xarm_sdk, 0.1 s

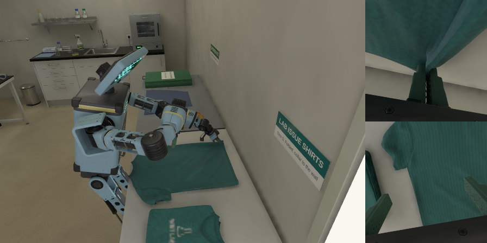R 381 -159 313, -20 -2 -98, -1 100 -2, 110. L 742 175 28, 62 0 -78, -1 100 0, 4. Base. Camera 363 -1228 1042, 6 86 -50, 100 -9 -3
right.set_servo_cartesian([380.5, -159.4, 313.2, -178.9, -11.6, -179.5])
right.set_gripper_position(850)
left.set_servo_cartesian([741.8, 175.4, 28.0, -179.7, 38.4, -179.2])
left.set_gripper_position(30)
base.move(0.0, 0.0, 0.0)

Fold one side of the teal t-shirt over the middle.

right.set_servo_cartesian([380.6, -159.2, 313.2, -178.9, -11.6, -179.5])
left.set_servo_cartesian([740.8, 178.7, 28.6, -179.7, 38.4, -178.7])
left.set_gripper_position(46)
base.move(-0.1, 3.0, -0.4)
